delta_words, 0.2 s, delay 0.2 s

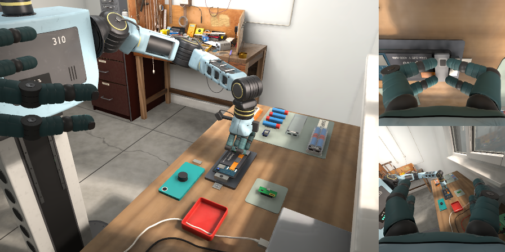R -150 102 290, 66 11 74, 69 28 -66, 112, tips 19 -66 131, 19 66 131, -19 66 131, -19 -66 131. L 165 513 739, 0 100 0, 50 0 87, 13, tips 19 14 109, 19 -15 109, -19 -15 109, -19 14 110. Base. Camera 531, 0 49 87, 100 -1 0

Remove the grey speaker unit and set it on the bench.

R right 0 L up 20 tipaway 0 close 13t500485487i500521480m500521480r500479480 B500500500
